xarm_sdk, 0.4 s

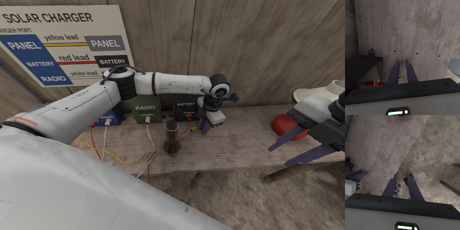R 381 -201 177, 0 0 -100, -63 -78 0, 37. L 486 20 17, 1 0 -100, -74 -68 0, 21. Base. Camera 141 31 495, 60 26 -76, 40 -92 0
right.set_servo_cartesian([380.7, -200.9, 177.5, 179.8, 0.0, -39.1])
right.set_gripper_position(246)
left.set_servo_cartesian([486.5, 20.5, 17.0, -179.8, -0.4, -47.4])
left.set_gripper_position(139)
base.move(0.0, 0.0, 0.0)

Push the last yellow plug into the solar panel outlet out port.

right.set_servo_cartesian([380.9, -200.8, 177.1, 179.8, 0.0, -39.1])
left.set_servo_cartesian([477.2, 27.5, 16.0, -179.9, -0.6, -47.5])
